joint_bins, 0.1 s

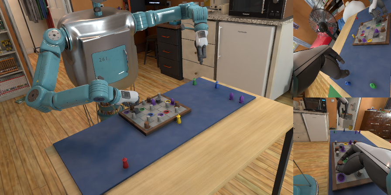R joints 55 35 -47 99 94 -73 -6, 440 -68 832, -50 30 -82, 49 87 2, 5, tips 15 34 124, 16 63 126, 6 44 66. L joints 114 78 -97 115 93 -56 1, 502 310 948, 1 0 -100, -81 59 0, 14, tips 15 -26 124, 16 -68 126, 6 -43 74. Torso joints 213. Base. Camera 1234 -482 1341, -74 47 -48, 58 81 -11

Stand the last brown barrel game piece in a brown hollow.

128 128 128 127 128 128 127 0 128 128 128 128 128 128 128 128 128 128 128 128 128 128 128 128 38 128 128 128 128 128 128 128 128 128 128 128 128 128
